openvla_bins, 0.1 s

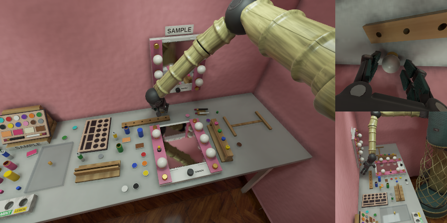R -41 -25 997, 12 22 97, -97 -16 16, 62. Camera 1541, 0 -70 -72

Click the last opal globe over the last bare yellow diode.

129 128 128 128 128 128 141
